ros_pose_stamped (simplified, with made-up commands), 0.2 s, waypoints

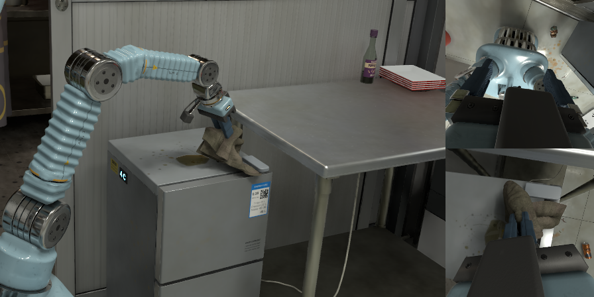R 126 -769 764, 11 -52 -85, -98 -22 0, 10. L 313 -12 903, 0 0 -100, 0 -100 0, 94. Camera -1225 285 1386, 74 -57 -37, -59 -80 7
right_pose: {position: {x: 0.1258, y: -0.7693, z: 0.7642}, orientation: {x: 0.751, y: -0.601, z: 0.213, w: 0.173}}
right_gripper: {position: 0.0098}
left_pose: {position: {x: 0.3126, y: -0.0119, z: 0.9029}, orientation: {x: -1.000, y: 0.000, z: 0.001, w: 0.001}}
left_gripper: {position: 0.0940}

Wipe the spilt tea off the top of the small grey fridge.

right_pose: {position: {x: 0.1322, y: -0.7611, z: 0.7203}, orientation: {x: 0.757, y: -0.596, z: 0.212, w: 0.165}}
right_gripper: {position: 0.0051}
left_pose: {position: {x: 0.3126, y: -0.0120, z: 0.9028}, orientation: {x: -1.000, y: 0.000, z: 0.001, w: 0.000}}
